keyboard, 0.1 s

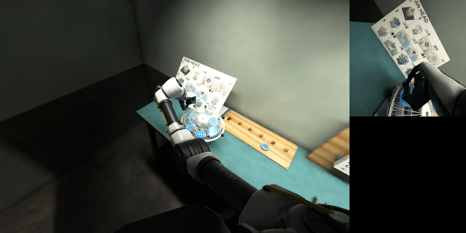R 73 557 596, 21 97 -11, 51 -1 86, 2, tips 18 34 106, 19 57 108, 7 45 63, -10 42 56, -22 41 51. Base. Head -15 46. Camera 708, 0 73 69, 100 0 0

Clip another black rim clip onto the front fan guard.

> f1 x2
